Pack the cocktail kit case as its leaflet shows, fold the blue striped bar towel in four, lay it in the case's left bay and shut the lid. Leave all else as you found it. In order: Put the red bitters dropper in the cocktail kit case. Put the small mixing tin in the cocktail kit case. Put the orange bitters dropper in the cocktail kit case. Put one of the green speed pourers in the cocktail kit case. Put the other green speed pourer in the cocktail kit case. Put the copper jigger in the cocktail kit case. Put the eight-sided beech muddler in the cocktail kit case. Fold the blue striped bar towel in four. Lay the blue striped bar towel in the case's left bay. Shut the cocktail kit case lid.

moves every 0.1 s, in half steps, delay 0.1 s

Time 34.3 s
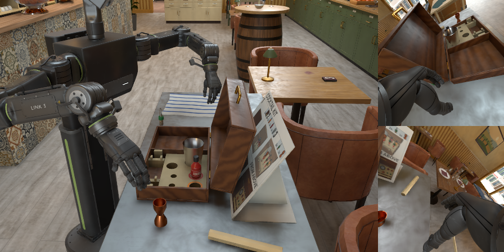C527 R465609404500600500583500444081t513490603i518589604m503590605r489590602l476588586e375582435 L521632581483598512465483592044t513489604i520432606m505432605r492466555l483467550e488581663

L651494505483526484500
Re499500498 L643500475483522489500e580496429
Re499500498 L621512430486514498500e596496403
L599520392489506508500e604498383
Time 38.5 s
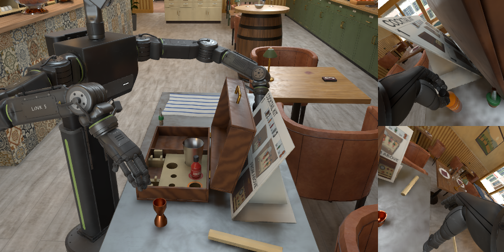C527 R465609403500600500583500444081t513490603i518589604m503590605r489590602l476588586e375582435 L567648550479598496482500598014t513476605i520450606m505448605r492466555l483467550e518589621

Lt501485496i498507498m499504498r500500498l500500498
Lt502479493i498509497m499506496
L496494505t501485495i498508497m500506497r500500497l500500498
L491470518499496498500t502484495i498510497m500508497l500500498
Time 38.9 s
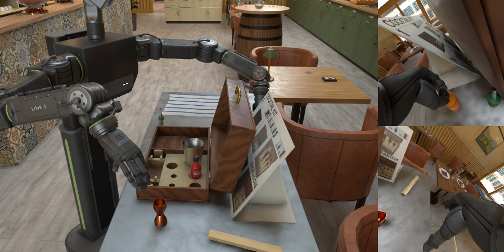C527 R465609403500600500583500444081t513490603i518589604m503590605r489590602l476588586e375582435 L567648550479598496482500598011t512474605i520451606m505449605r492466554l482467549e518589621

L483442536496490497500r500500498e487466552
L462426570496482497500r500500498l501500498
L439426599495476496500t502483494i498511496r500500498
L424430619495472496500t502480493m500509496r500500498l500500498
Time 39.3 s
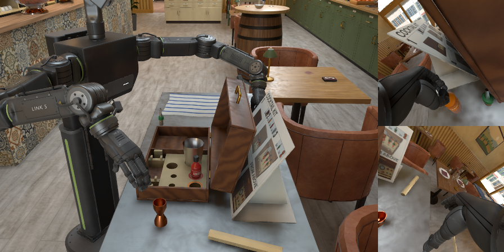C527 R466609403500600500583500444081t513490603i518589604m503590605r489590602l476588586e375582435 L564641556481598494477501597011t512474605i520451606m505449605r492466552l482467547e515584630

L418432624494472497500t503478492i498512495m500510495r500500498l500500498
L414432621494470497500r500500498
L411430614492470497500l500499499
L399424584491472500500r499499499l500499499e374508591
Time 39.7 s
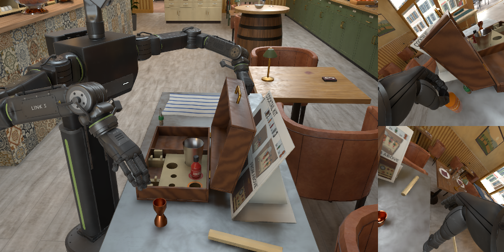C527 R465609404500600500583500444081t513490603i518589604m503590605r489590602l476588586e375582435 L551630576486598488461505592011t512474605i520452606m506450605r492466549l482467544e497581655

L388422545490478503500e388512570
L388426484489486506500e434512537
L395436433490494507500
L405444396489502510500r500499499l500499499
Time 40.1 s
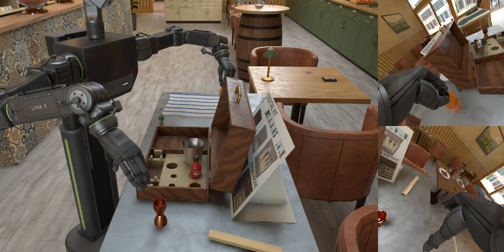C527 R465609404500600500583500445081t513490603i518589604m503590605r489590602l476588586e375582435 L534617585488597481448511585011t512474605i520452606m506450605r491466548l482466543e478583668

L414452378489506510500
L415454373489508510500
L417454372489508510500
L415454373488506511500
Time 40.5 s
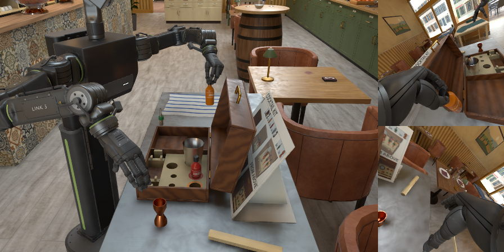C527 R465610403500600500583500444081t513490603i518589604m503590605r489590602l476588586e375582435 L518608566483596476449513585011t512474605i520452606m506450605r491465547l482465543e485581665

L415454371487506509500e594474417
L416454370487506509500e597468400
L416454370487508509500e594462386
L416456370488508511500e587460373
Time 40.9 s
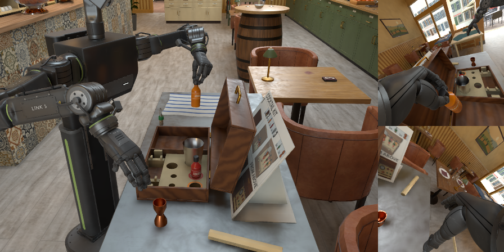C527 R465609403500600500583500444081t513490603i518589604m503590605r489590602l476588586e375582435 L504600544477593470451515586011t512474605i520452606m506450605r491465547l482465543e501577651

L416454370487508509500e576458361
L416456370489506508500
L418458369489506508500
L431472363492506506500
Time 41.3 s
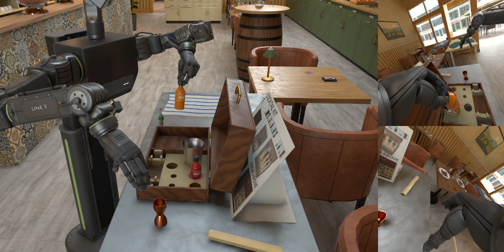C527 R465610403500600500583500444081t513490603i518589604m503590605r489590602l476588586e375582435 L490593521471589466454518587011t512474605i520452606m506450605r491465547l482465543e515570628

L448492358e522482331
L481526359502504499500t504478492r500499499e511494348
L511558370509502495500
L543586387515500490500
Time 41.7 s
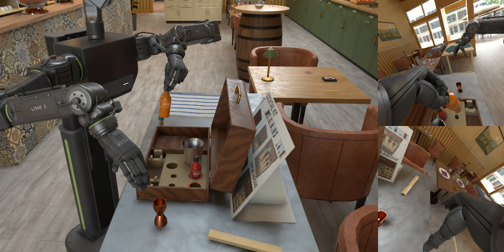C527 R465609403500600500583500444081t513490603i518589604m503590605r489590602l476588586e375582435 L481591497468588465456519588011t512474605i520452606m506450605r492465547l482465543e520565600

L562600402518498486500
L572608413521498484500
L574610416521498484500e481534408
L573610419520498483500
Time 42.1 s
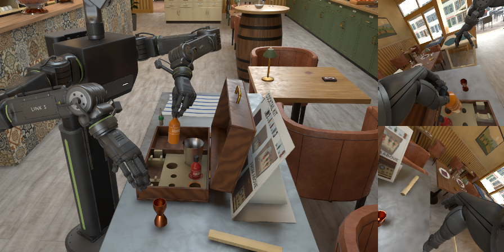C527 R465610403500600500583500444081t513490603i518589604m503590605r489590602l476588586e375582435 L490607479473593475457512590011t513474605i520452606m506450605r492464547l482465542e519570582

L568606426518498484500
L549594447514498488500
L529578469
L512550489
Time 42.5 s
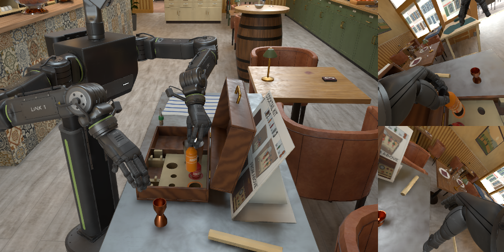C527 R465610403500600500583500444081t513490603i518589604m503590605r489590602l476588586e375582435 L502626466481597487458504590011t513474605i520452606m506450605r492464547l482465542e515577568

L505524497
L501508502499500498500
hold
L499500503499500498500
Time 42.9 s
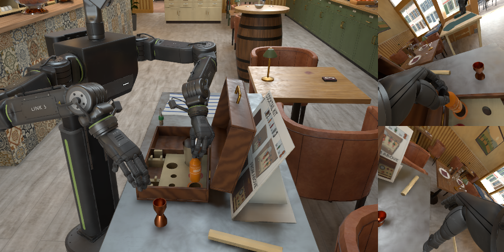C527 R465609403500600500583500444081t513490603i518589604m503590605r489590602l476588586e375582435 L504633464482598488457504590011t513474605i520452606m506450605r492464547l482465542e514581566

hold
Lt504477491i498511496
L499500503502500499500
L498514501504500500500
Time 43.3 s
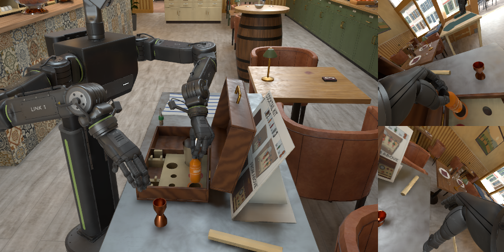C527 R465610403500600500583500444081t513490603i518589604m503590605r489590602l476588586e375582435 L504633464483598487457504590011t513474605i521452606m506450605r492464547l482465542e514581566

L497528499509500500500
L498536501e491508482
L499534503e494510488
L499530503
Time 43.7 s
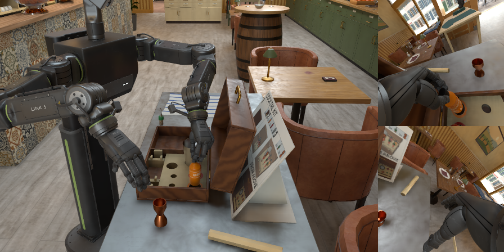C527 R465609403500600500583500444081t513490603i518589604m503590605r489590602l476588586e375582435 L504637464483598491457501590010t513474604i522452606m506449605r492464547l482465542e513582563

L499530503
L499530503
L499532503
L499524503
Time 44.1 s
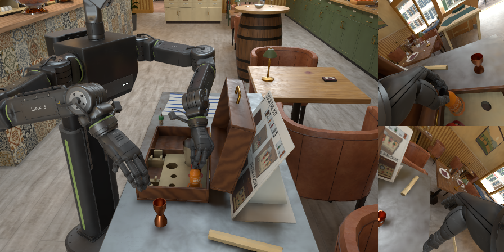C527 R465609403500600500583500444081t513490603i518589604m503590605r489590602l476588586e375582435 L504643464483598492457500590010t513474604i522452606m506449605r492464547l482465542e512584563

L499512503
hold
hold
hold
hold
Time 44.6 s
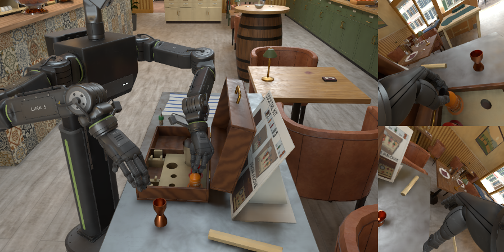C527 R465609403500600500583500444081t513490603i518589604m503590605r489590602l476588586e375582435 L504646464483598491457500590010t513474604i522452606m506449605r492464547l482465542e512586562

L500500504
hold
L500500504
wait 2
Lt502489497i498506498m499505498
L499498503t499500500i500501500m500501500
Lt500501500i500499500m500499500
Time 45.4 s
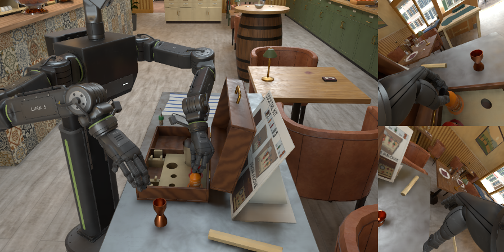C527 R465609403500600500583500444081t513490603i518589604m503590605r489590602l476588586e375582435 L504646464483598491457500590011t513474604i522452606m506449605r492464547l482465542e512587563

L499496503t500501500i500498500m500498500
L499494503t500501500i500497500m500497500
L500488504t500502500i500497500m500497500
L499464507t500507499i499489499m500492500r500501503l500501503
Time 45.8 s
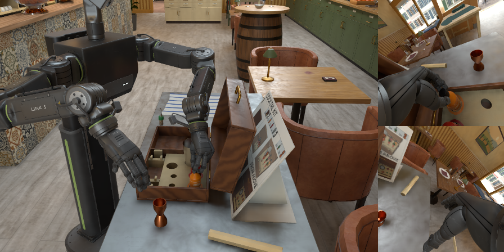C527 R465610403500600500583500444081t513490603i518589604m503590605r489590602l476588586e375582435 L504646464483598492457500590015t513477605i522449606m506447605r492464547l482465542e512586563

L499440516t500512500i499485499m500487500
L503436557499498503500t500514500i499484499m499486500r500502506l500502505e528460553
L507450605500498504500t500509500r500501503l500501503e540464599
L509466642499496507500i499495500e544474628
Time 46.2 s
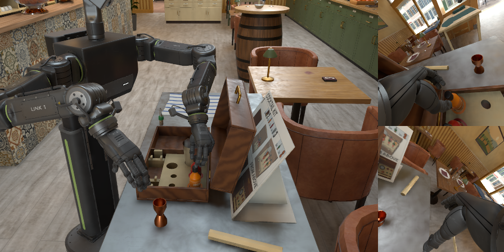C527 R465610403500600500583500444081t513490603i518589604m503590605r489590602l476588586e375582435 L504638467483598491457500590039t513487605i521435605m506435605r492465550l482466546e514582566

L508476658r500500502l501500501e536480643
L508480663501496506500l501500501
L507484661502496508500
L509482660502496508500r500500502l500500501
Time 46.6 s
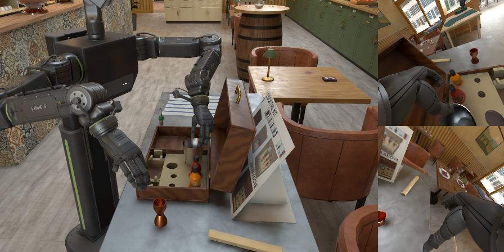C527 R465609403500600500583500445081t513490603i518589604m503590605r489590602l476588586e375582435 L506633492480597490455500589048t513491604i520430605m505431605r492466553l482467548e521578590

L509484660500498509500l500500502
L508482663499498507500e464494665
L508484663501498506500r500500501
L507482661502496508500
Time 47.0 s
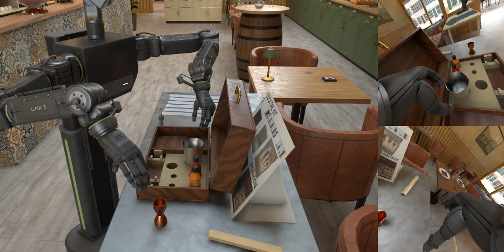C527 R465610403500600500583500445081t513490603i518589604m503590605r489590602l476588586e375582435 L507630519476597489453499588048t513491604i520430605m505430605r492466555l482467550e519578619

L507484661502496508500
L507484661502496508500
L509484660501498506500
L511484659499498507500
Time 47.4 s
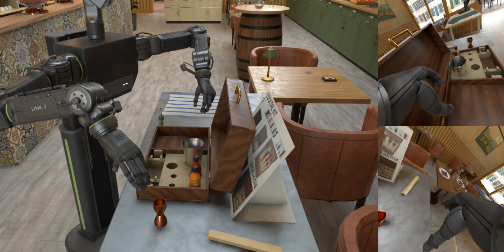C527 R465609403500600500583500445081t513490603i518589604m503590605r489590602l476588586e375582435 L509627546473596488451497587048t513491604i520430605m505430605r492466556l482467550e504579647

L520490654500500509500
L551510632499508512500
L587532601498516514500
L619552569498524514500
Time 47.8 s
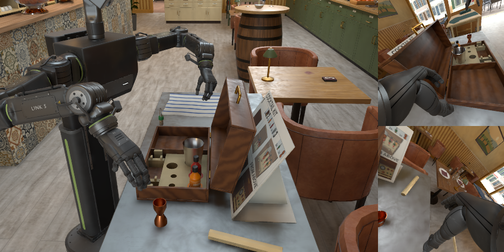C527 R465609404500600500583500445081t513490603i518589604m503590605r489590602l476588586e375582435 L512625572469594487451495587048t513491604i520430605m505430605r492466556l482467550e483583665

L635564547497528515500
L640570535496528513500
L636570526495528512500e610496404
L622566495496528509500e612498383
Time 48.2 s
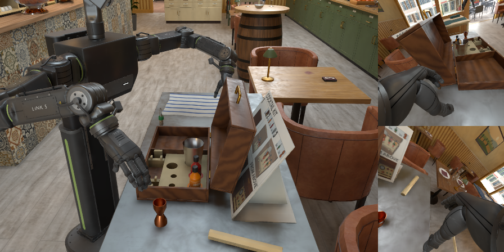C527 R466610403500600500583500444081t513490603i518589604m503590605r489590602l476588586e375582435 L534635582458590491466493594048t513491604i520430605m505430605r492466556l482467550e493582659

L600556454495528503500
L562540407495522498500
L525522379493516495500
L500510383495510494500
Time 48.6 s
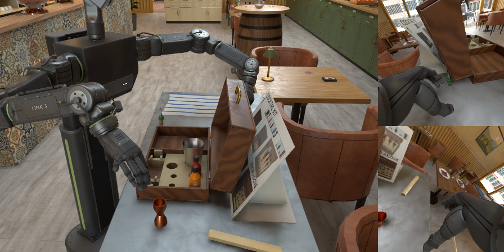C527 R466609403500600500583500444081t513490603i518589604m503590605r489590602l476588586e375582435 L552645577452588495482496598048t513491604i520430605m505430605r492466556l482467550e510583638

L491504405495508494500
L493502443
L494502471
hold
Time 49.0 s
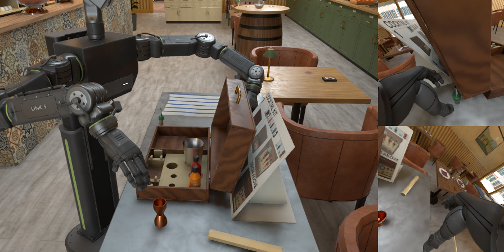C527 R465609403500600500583500444081t513490603i518589604m503590605r489590602l476588586e375582435 L552647560454589495487499599048t513491604i520430605m505430605r492466556l482467550e516585628

L497500499
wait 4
L498498501
L497498499
hold
hold
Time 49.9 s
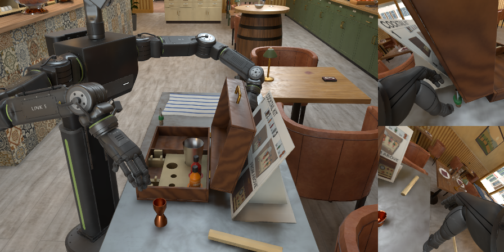C527 R465609403500600500583500444081t513490603i518589604m503590605r489590602l476588586e375582435 L552647558455589495487500599048t513491604i520430605m505430605r492466556l482467550e516585627

hold
L487522500t500497500i500503500m500503500
L476544497499500498500i500501500m500501500e498512501
L466564495t500490499i500504500m500504499r500500499l500500499e496520502
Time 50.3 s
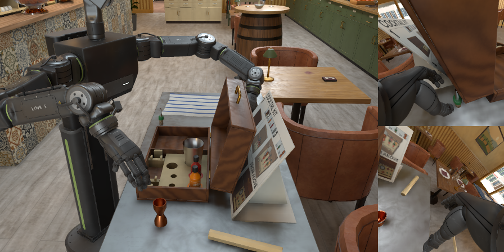C527 R465609403500600500583500444081t513490603i518589604m503590605r489590602l476588586e375582435 L551649558455589495487500599046t513490604i520431605m505432605r492466556l482467550e516585627

L465566493t500496500i500504500m500503500r499500500l501500500e497524499
L469560496t500493500i500504500m500504500r500500499l500500499e497534499
L474546498t500501500i500502500m500501500r500500501l500500501e497526499
L484528499e499516498
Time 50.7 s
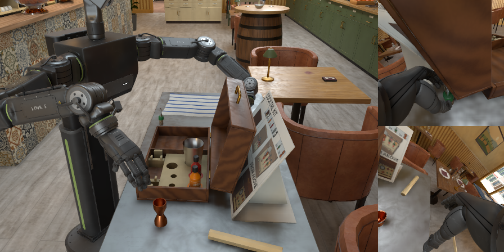C527 R465609403500600500583500444081t513490603i518589604m503590605r489590602l476588586e375582435 L546660557455589494487500599035t513483604i520435605m505435605r491466555l482467550e515589628

L491512500e499508498
L496504500
hold
Ll500500499
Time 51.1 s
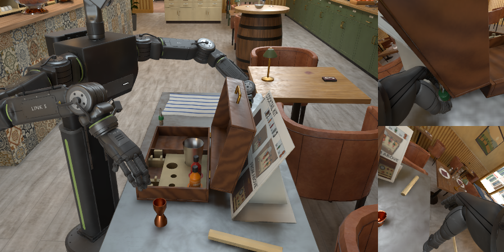C527 R465609403500600500583500444081t513490603i518589604m503590605r489590602l476588586e375582435 L544663557455589494487500599037t513486604i520436605m505435605r492466556l482467551e515592628

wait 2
Lt500495500i500506500m500505500
Lt500490500i500511500m500511500
Lt500489500i500512500m500511500
Lt500490500i500506500m500511500
Lt500500501i500501499m500505500
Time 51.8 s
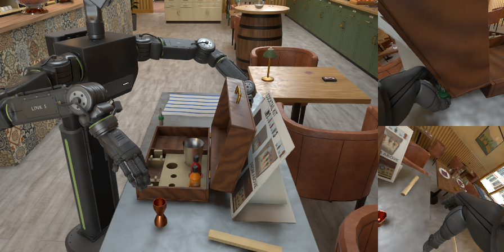C527 R465609403500600500583500444081t513490603i518589604m503590605r489590602l476588586e375582435 L544663557455589494487500599021t513478604i520445606m505444605r492466556l482467550e515592628

Lt500498499i499503499m500500499r500500499
Lt500492497i499505498m500502498r500500498l501500499
Lt501487496i499506499m500503498r500500497l501500498
L506486503
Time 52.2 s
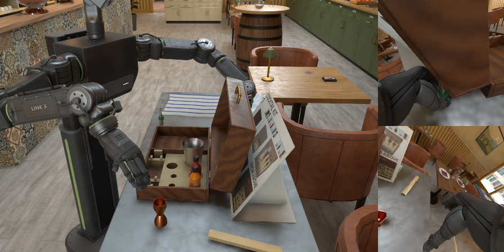C527 R465609403500600500583500444081t513490603i518589604m503590605r489590602l476588586e375582435 L544663557455589494487500599020t513478605i520446605m505445605r492466555l482467550e515592628

L521464509498498501500i499507498m500505498r500500498l501500498
L542440523498496501500r500500498l501500498
L562424540500494500500i499507498r500500498
L566414558500492500500
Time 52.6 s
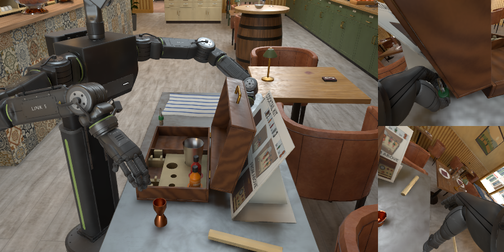C527 R465609403500600500583500444081t513490603i518589604m503590605r489590602l476588586e375582435 L547658558455589493486501599018t513477604i520446605m505446605r492466553l483467547e515590629

L557408570500488500500r500500498l500500498
L521406575500488500500e478460552
L476410576500488500500
L439418573500488500500r500500498l500499499
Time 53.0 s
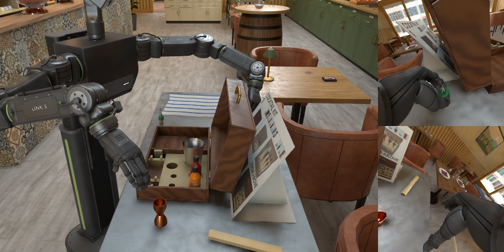C527 R465610403500600500583500444081t513490603i518589604m503590605r489590602l476588586e375582435 L557643569456589491480501598018t513477604i520446605m505446605r492466550l483467545e513585633

L419428565500490500500
L420440553500492500500
L433454540501494502500
L453468527r500499499l500499499
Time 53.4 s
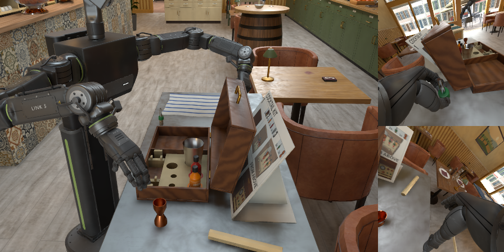C527 R465609404500600500583500444081t513490603i518589604m503590605r489590602l476588586e375582435 L546630580457590488474501596018t513477604i520446605m505446605r492467549l482466544e501581651

L473482514499498503500
hold
hold
Lr499499499
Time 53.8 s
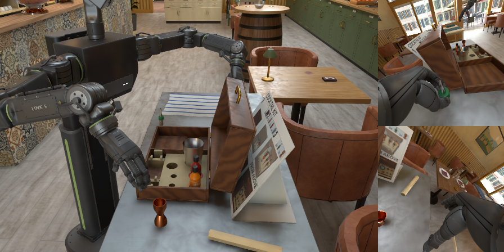C527 R465609403500600500583500444081t513490603i518589604m503590605r489590602l476588586e375582435 L540626583457589487472501596018t513477604i520446605m505446605r492466548l482465543e496581656

hold
hold
B500497502
B502490509
B504479518
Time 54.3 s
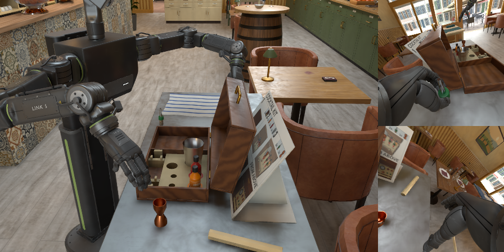C527 R466609403500600500583500445081t513490603i518589604m503590605r489590602l476588586e375582435 L540626584456589486471501596018t513477604i520446605m505446605r491465547l482465543e495581656

B507469528
B509459537
L495496496 B511450544
B513443550
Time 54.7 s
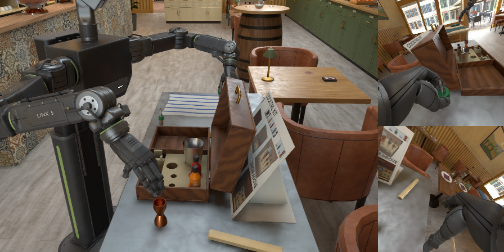C527 R475609396500600500588500453081t513490603i518589604m503590605r489590602l476588586e381582422 L532626582458589483463501593018t513477604i520446605m505446605r491465547l482465543e484581652

B515439555
B516436558
B516434560
B516434559
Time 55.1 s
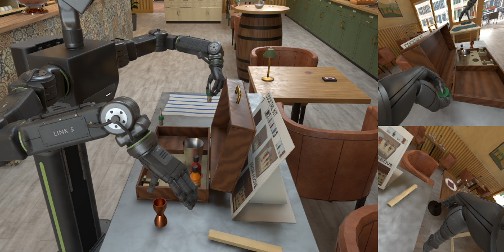C527 R493609385500600500595500468081t513490603i518589604m503590605r489590602l476588586e395582396 L519626578461589476448501586018t513477604i520446605m505446605r491465547l482465543e461581639

B516437557
B514441553
B512447548
B510454541
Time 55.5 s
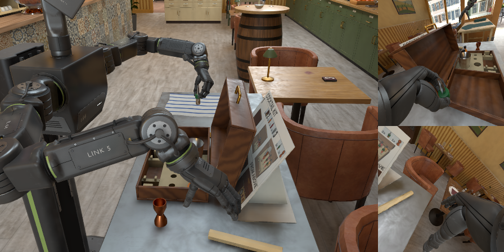C527 R513610376500600500599500484081t513490603i518589604m503590605r489590602l476588586e415582371 L507626571466589470435500576018t513477604i520446605m505446605r491465547l482465543e439581622

B509463533
B506473524
L498502505500500500500 B503484515
hold
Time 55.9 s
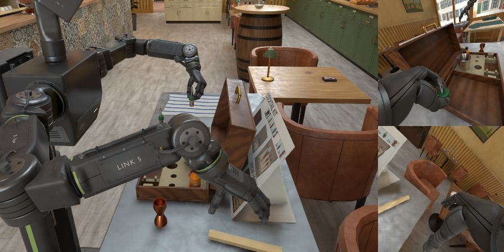C527 R524610373500600500600500492081t513490603i518589604m503590605r489590602l476588586e429582358 L501626567468589467428500570018t513477604i520446605m505446605r491465547l482465543e427581609

hold
hold
hold
hold
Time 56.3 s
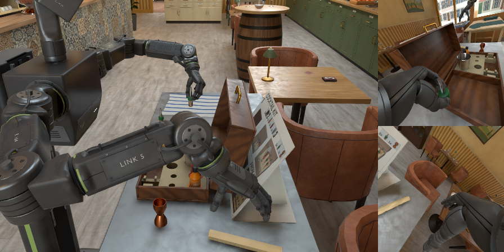C527 R525609374500600500600500493081t513490603i518589604m503590605r489590602l476588586e430582357 L500626568469589467428501569018t513477604i520446605m505446605r491465547l482465543e426581608

hold
hold
hold
L483504468500498500500
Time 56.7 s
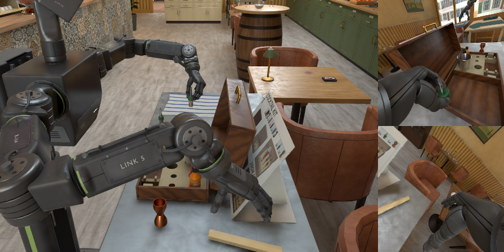C527 R525609374500600500600500493081t513490603i518589604m503590605r489590602l476588586e430582357 L500626567469589467428500569018t513477604i520446605m505446605r491465547l482465543e426581608

L468510431502494499500
L452516392501492497500
L443518369501490497500
L438520359499490498500
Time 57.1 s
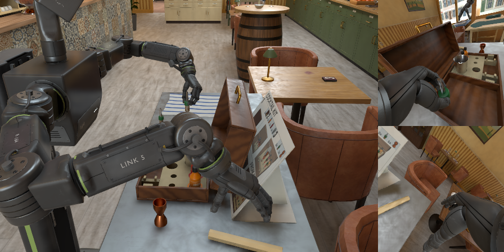C527 R525609374500600500600500493081t513490603i518589604m503590605r489590602l476588586e430582357 L495628555470590467426500567018t513477604i520446605m505446605r491465547l482465543e423582609

L438520354499490498500
L444520353498488496500
L451520350498488496500
L459520348498488496500
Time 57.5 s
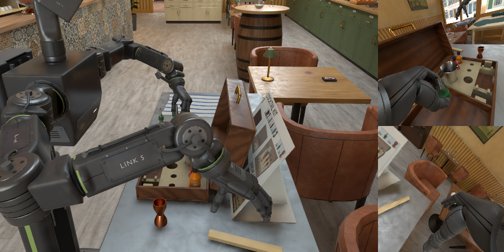C527 R525609374500600500600500493081t513490603i518589604m503590605r489590602l476588586e430582357 L486632530474590466421501562018t513477604i520446605m505446605r491465547l482465543e423582609

L469522345498490496500e622500461
L481520343498490496500t502488497r500499500
L492520342498490496500
L499522343499488498500
